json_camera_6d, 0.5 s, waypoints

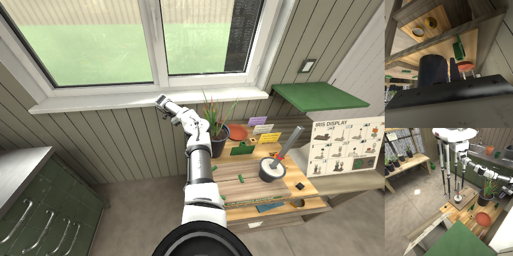R -28 -9 858, 61 61 50, 6 -67 74, 7. Base. Head 9 42. Camera 683, 0 -74 -67
{"arm": {"position": [-0.028, -0.009, 0.858], "rotation": [-0.789, 0.425, 0.444, 0.059, -0.666, 0.743], "gripper": 0.007}, "base": [0.000, 0.000, 0.000], "head": [0.158, 0.734]}

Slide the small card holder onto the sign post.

{"arm": {"position": [-0.001, -0.020, 0.897], "rotation": [-0.871, 0.430, 0.235, -0.130, -0.665, 0.735], "gripper": 0.026}, "base": [0.000, 0.000, 0.000], "head": [0.159, 0.734]}
